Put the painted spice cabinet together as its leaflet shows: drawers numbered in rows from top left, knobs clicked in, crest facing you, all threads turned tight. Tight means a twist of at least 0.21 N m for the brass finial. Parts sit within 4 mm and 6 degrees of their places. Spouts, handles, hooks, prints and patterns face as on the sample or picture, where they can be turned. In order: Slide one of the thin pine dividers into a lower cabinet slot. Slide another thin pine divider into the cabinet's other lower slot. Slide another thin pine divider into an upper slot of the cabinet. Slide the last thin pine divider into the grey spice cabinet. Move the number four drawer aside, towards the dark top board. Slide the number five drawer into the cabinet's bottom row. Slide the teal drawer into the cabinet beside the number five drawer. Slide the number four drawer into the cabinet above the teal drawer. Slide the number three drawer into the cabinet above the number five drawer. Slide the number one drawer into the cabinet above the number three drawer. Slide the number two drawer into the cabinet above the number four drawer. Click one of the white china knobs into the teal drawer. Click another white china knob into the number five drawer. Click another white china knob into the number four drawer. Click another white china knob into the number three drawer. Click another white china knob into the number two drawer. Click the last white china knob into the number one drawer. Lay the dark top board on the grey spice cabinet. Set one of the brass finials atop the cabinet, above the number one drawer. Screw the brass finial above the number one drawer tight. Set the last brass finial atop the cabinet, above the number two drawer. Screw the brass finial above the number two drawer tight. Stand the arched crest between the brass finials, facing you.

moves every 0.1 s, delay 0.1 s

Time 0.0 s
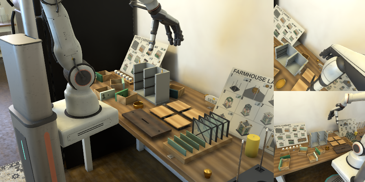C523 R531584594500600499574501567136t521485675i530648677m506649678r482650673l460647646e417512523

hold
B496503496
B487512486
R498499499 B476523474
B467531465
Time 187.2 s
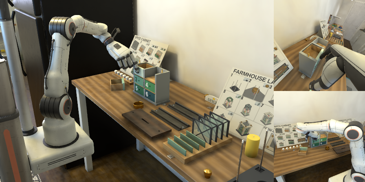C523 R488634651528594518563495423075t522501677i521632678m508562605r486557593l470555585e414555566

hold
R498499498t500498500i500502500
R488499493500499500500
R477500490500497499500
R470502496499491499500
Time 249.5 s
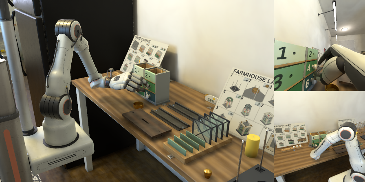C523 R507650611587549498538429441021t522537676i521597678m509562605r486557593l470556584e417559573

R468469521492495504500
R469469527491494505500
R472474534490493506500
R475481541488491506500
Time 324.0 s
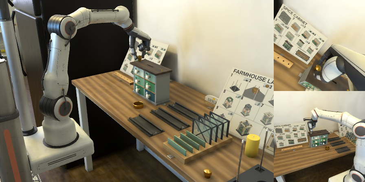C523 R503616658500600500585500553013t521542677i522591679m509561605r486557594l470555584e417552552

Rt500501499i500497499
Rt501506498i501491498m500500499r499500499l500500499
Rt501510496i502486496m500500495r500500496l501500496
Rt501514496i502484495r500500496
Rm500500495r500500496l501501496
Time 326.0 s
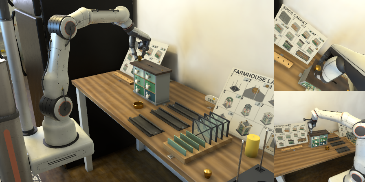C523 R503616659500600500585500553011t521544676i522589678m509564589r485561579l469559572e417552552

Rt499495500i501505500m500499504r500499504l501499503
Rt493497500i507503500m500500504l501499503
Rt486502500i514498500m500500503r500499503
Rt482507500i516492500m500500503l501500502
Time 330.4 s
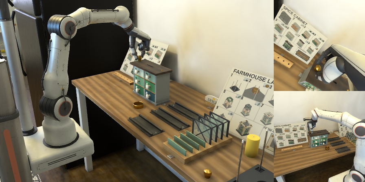C523 R503616658500600500585500553015t512541676i531592678m509563599r486558588l469557579e417552552

Rt498511499i502490499
Rt507513499i495488498
Rt511514498i493486496
Rt512509499i494491497
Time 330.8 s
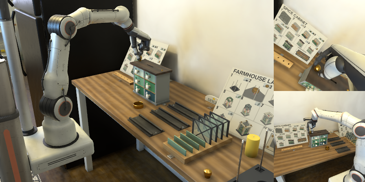C523 R503616658500600500585500553000t503551676i539581678m509563599r486558588l469557579e417552552

Rt513508499
Rt514508498i494491496
Rt514509498i493491496
Rt514510497i492491496
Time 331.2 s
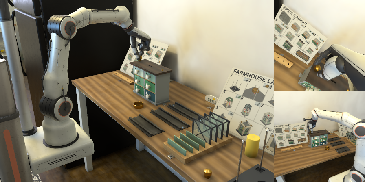C523 R503616658500600500585500553003t507549677i536583678m509563599r486558588l469557579e417552552

Rt514512496i492490495
Rt514513495i494488495
Rt512515495i495487495
Rt510515496i497486496
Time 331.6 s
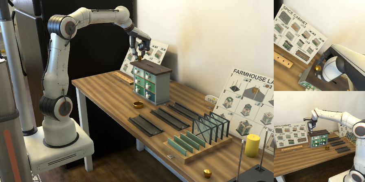C523 R503616658500600500585500553010t517544677i526588678m509563599r486558588l469557579e417552552

Rt503499500i497501500
Rt501496499i499504500
Rt499496500i500504500
Rt494497500i505502500
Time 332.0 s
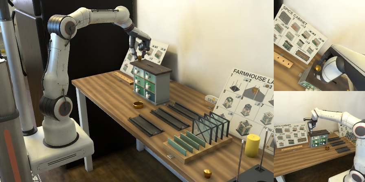C523 R503616658500600500585500553014t521542676i522592678m509563599r486558588l469557579e417552552

Rt487502500i512498500
Rt483507500i516494500
Rt485509500i514491500
Rt495510499i506491499
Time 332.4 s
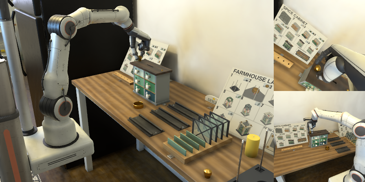C523 R503616658500600500585500553011t505544677i537589679m509563599r486558588l469557579e417552552

Rt505512499i498489498
Rt511514498i493486496
Rt513509499i494490497
Ri494491497
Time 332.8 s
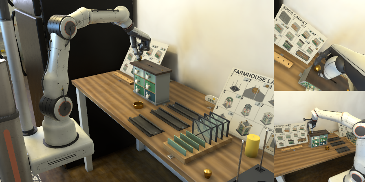C523 R503616658500600500585500553000t504552676i539580678m509563599r486558588l469557579e417552552

Rt513508499
R499500499t513509498i493491496
Rt514510497i493491495
Rt515511496i492490495
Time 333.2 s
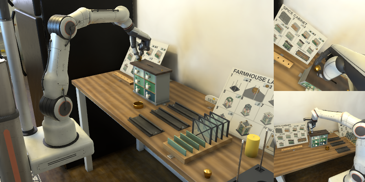C523 R503616658500600500585500553004t507548677i534584679m509563599r486558588l469557579e417552552

Rt515512496i493489495
Rt514513496i494487496
Rt512515496i496486496
Rt504500500i496500500
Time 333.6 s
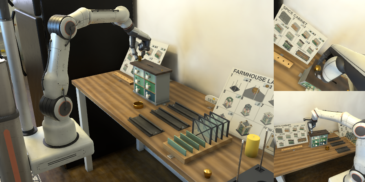C523 R503616658500600500585500553010t518544677i524589678m509563599r486558588l469557579e417552552

R499499499t502497500i498503500
Rt501495500i500504500
Rt498497499i503503499
Rt490500500i509500500
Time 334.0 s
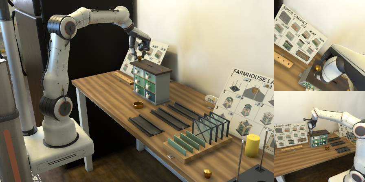C523 R503616658500600500585500553016t521541677i522593678m509563599r486558588l469557579e417552552

Rt484505500i515495500
Rt483509500i516491500
Rt490510499i509491499
Rt500511499i500490498
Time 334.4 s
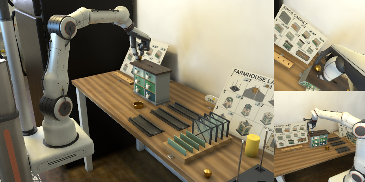C523 R503616658500600500585500553007t503546677i540586678m509563599r486558588l469557579e417552552

Rt509513499i494487497
Rt511513498i493486496
Rt513509500i495491498
Rt513508499i495492497
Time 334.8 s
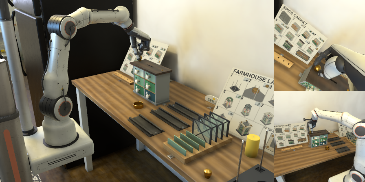C523 R503616658500600500585500553000t503552676i538580678m509563599r486558588l469557579e417552552

Rt514508498i494492496
Rt515509497i493491496
Rt515510497i492491496
Rt515512496i492490495
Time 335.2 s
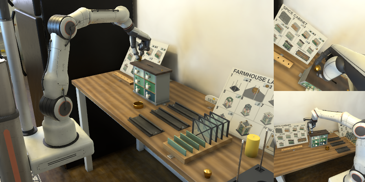C523 R503616658500600500585500553005t509547677i533585678m509563599r486558588l469557579e417552552

Rt514513495i493488495
Rt512515495
Rt510515495i498486496
Rt503499500i498502500
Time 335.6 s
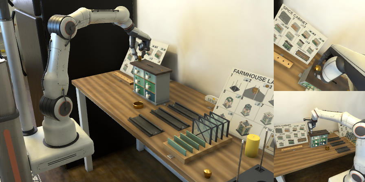C523 R503616658500600500585500553011t519544677i524589678m509563599r486558588l469557579e417552552

Rt501496500i499505500
Rt499496500i501504500
Rt493498500i506501500
Rt486503500i513497500
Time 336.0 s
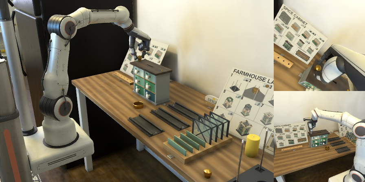C523 R503616658500600500585500553016t521541676i523593678m509563599r486558588l469557579e417552552

Rt482508500i516493500
Rt487510500i512491500
Rt496510499i504491499
Rt506512499i496488498
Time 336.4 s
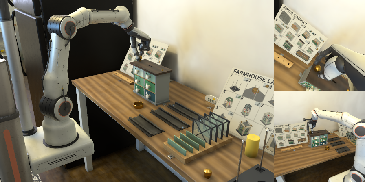C523 R503616658500600500585500553007t502547677i540587678m509563599r486558588l469557579e417552552

Rt511513498i493486496
Rt513509499i494490497
Ri495491497
Rt513508499i494492497
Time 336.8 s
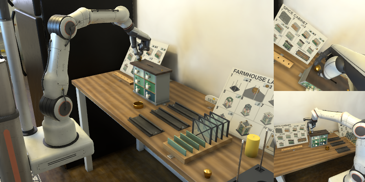C523 R503616658500600500585500553000t504551676i538581678m509563599r486558588l469557579e417552552

Rt514509498i494491496
Rt515510497i493491496
Rt515511496i493490495
Rt514513495i492489495
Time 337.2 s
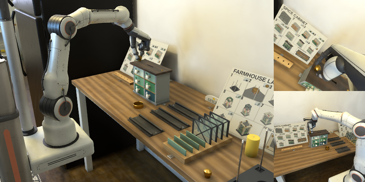C523 R503616658500600500585500553007t511546677i532586679m509563599r486558588l469557579e417552552

Rt513514495i494487495
Rt511515496i496486496
Rt504499500i497501500
Rt502497500i499504500
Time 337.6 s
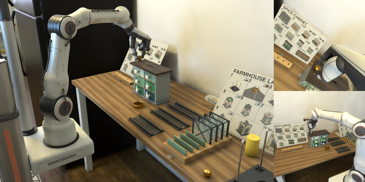C523 R503616658500600500585500553011t520544677i523589678m509563599r486558588l469557579e417552552

Rt500496500i500504500
Rt496497500i504502500
Rt489501500i511499500
Rt483506500i516494500
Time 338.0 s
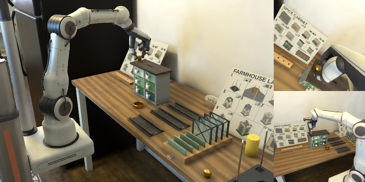C523 R503616658500600500585500553017t519540677i525593679m509563599r486558588l469557579e417552552

Rt484509500i515492500
Rt492510499i507491499
Rt503511499i499489498
Rt510513498i493486496
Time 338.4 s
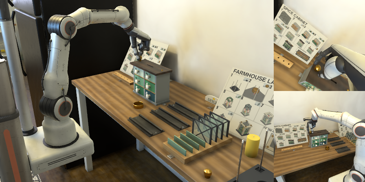C523 R503616658500600500585500553002t502550676i541583678m509563599r486558588l469557579e417552552

Rt511513498i493487496
Rt512509499i494491497
Rt513508499i494492497
Rt514508498i493492496
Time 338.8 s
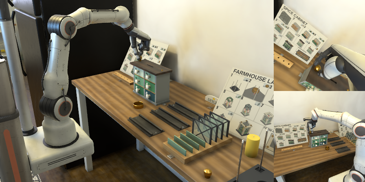C523 R503616658500600500585500553000t504551676i537581678m509563599r486558588l469557579e417552552

R500500498t515510497i493491496
Rt515511496i493490495
Rt514512496i493489496
Rt513514495i494487495
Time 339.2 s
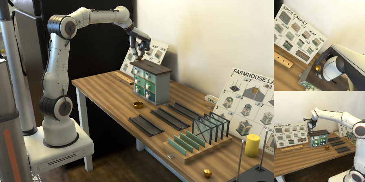C523 R503616658500600500585500553008t513545677i530587678m509563599r486558588l469557579e417552552

Ri495486496
Rt509516496i498486496
Rt501498500i498502500
Rt500495500i500505500
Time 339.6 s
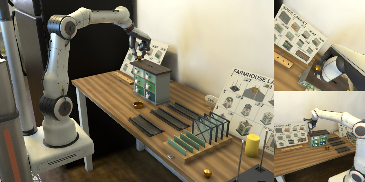C523 R503616658500600500585500553011t522544677i522589678m509563599r486558588l469557579e417552552

Rt497496500i502504500
Rt491499500i508501500
Rt484504500i514496500
Rt482508500i516492500
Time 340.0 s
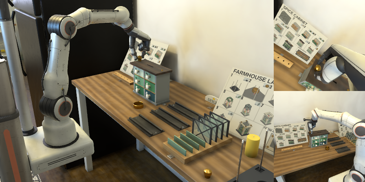C523 R503616658500600500585500553016t515540677i528593679m509563599r486558588l469557579e417552552

Rt488509499i511491499
Rt499511499i503490499
Rt508513498i495488497
Rt512514498i493486496
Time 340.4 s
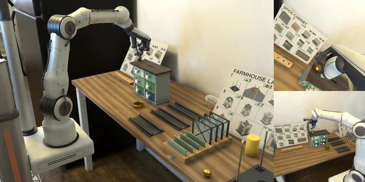C523 R503616658500600500585500553000t502551676i540581678m509563599r486558588l469557579e417552552

Rt513508499i494491497
hold
Rt513508499i493491497
Rt514509498i493491496
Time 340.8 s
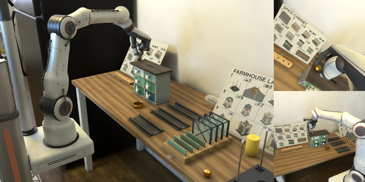C523 R503616658500600500585500553001t506550676i537582678m509563599r486558588l469557579e417552552

Rt514510497i492490495
Rt515511496i493489495
Rt514513495i493488495
Rt513514495i495487495
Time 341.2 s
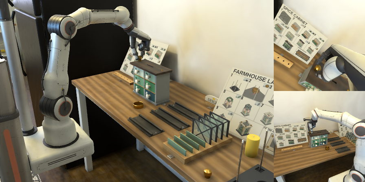C523 R503616658500600500585500553009t514545677i529588679m509563599r486558588l469557579e417552552

Ri497486495
Rt503499500i497501500
Rt501496500i499504500
Rt500495500i500504500
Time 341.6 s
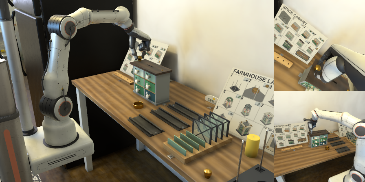C523 R503616658500600500585500553012t521543677i522590678m509563599r486558588l469557579e417552552

R499499499t494497500i505502500
Rt487502500i512498500
Rt482507500i516493500
Rt485510500i514491500
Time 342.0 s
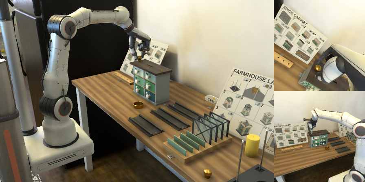C523 R503616658500600500585500553016t515540677i528593678m509563599r486558588l469557579e417552552

Rt495510499i506491499
Rt505512499i498489498
Rt511514498i493486496
Rt513509499i494490497
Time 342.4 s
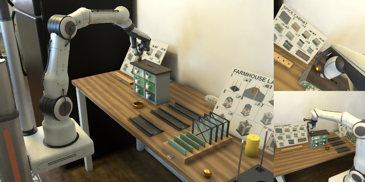C523 R503616658500600500585500553000t503552676i540580678m509563599r486558588l469557579e417552552

Ri494491497
Rt513508499i494492497
Rt513509498i493491496
Rt514510497i492491496
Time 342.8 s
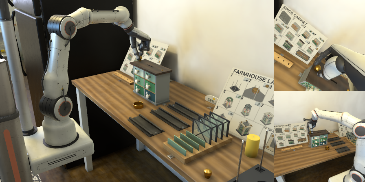C523 R503616658500600500585500553002t506549677i536583678m509563599r486558588l469557579e417552552

Rt515511496i493490495
Rt515512496i493489495
Rt513514495i494487495
Rt511515496i495486496
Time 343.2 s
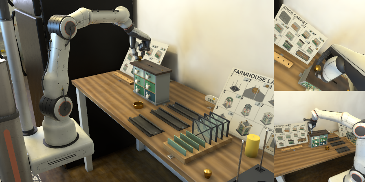C523 R503616658500600500585500553009t515545677i529588678m509563599r486558588l469557579e417552552

Rt503500500i496500500
Rt501497500i499503500
Rt500495499i500504499
Rt497497499i503503499
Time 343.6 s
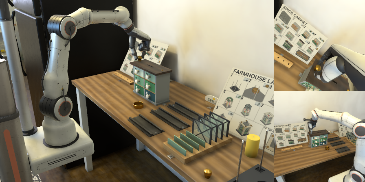C523 R503616658500600500585500553014t521542677i522592678m509563599r486558588l469557579e417552552

Rt490500500i509500500
Rt484505500i515495500
Rt484509500i516491500
Rt490510500i509491500
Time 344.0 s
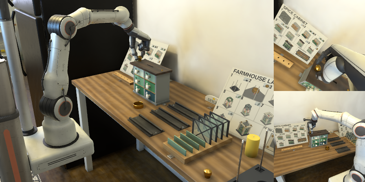C523 R503616658500600500585500553012t508543676i535590678m509563599r486558588l469557579e417552552

Rt500511500i500490499
Rt509513499i494487497
Rt512513498i493486496
Rt513508499i495491497
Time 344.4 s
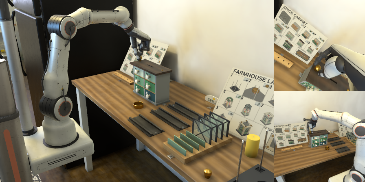C523 R503616658500600500585500553000t503552677i539581678m509563599r486558588l469557579e417552552

Rt513508499i495491497
Rt514508498i494492496
Rt514509497i493491496
Rt515510496i492490495
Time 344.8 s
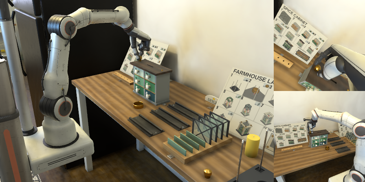C523 R503616658500600500585500553002t506549677i536583678m509563599r486558588l469557579e417552552

Rt515512496i493489495
Rt514513496i493488496
Rt513515496i495487496
Ri497486496
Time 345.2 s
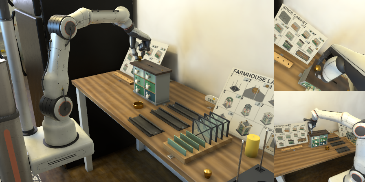C523 R503616658500600500585500553010t517544677i525589678m509563599r486558588l469557579e417552552

Rt503499499i498501499
Rt500496499i499504500
Rt499496499i501504500
Rt493498500i507502500
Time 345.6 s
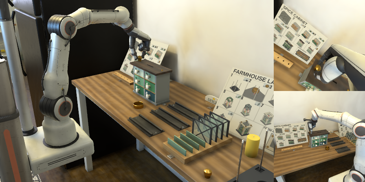C523 R503616658500600500585500553015t521542676i522592678m509563599r486558588l469557579e417552552

Rt486503500i513497500
Rt482508500i516493500
Rt487510500i512491500
Rt496510500i504490499
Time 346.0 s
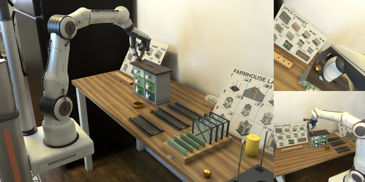C523 R503616658500600500585500553012t507543676i536590679m509563599r486558588l469557579e417552552

Rt506512499i496488497
Rt511513498i493486496
Rt513509499i494491497
hold
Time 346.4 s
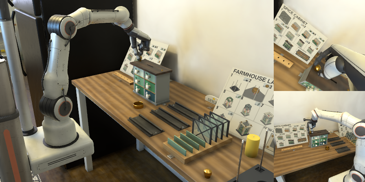C523 R503616658500600500585500553000t503552676i539580678m509563599r486558588l469557579e417552552

Rt513508499i494492497
Rt513509498i493491496
Rt514510497i492491496
Rt515511496i493490495
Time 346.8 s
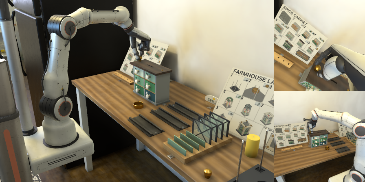C523 R503616658500600500585500553004t508548677i534585679m509563599r486558588l469557579e417552552

Rt514513495i493488495
Rt513514495i494487495
Rt511515496i496486496
Rt504499500i497501500
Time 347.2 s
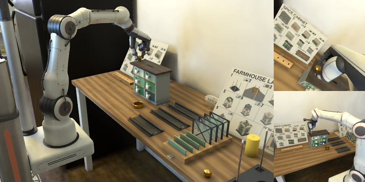C523 R503617658500600500585500553010t517544677i525589678m509563599r486558588l469557579e417552552

Rt501497499i499503500
Rt500495500i500504500
Rt496497500i504502500
Rt489501500i511499500
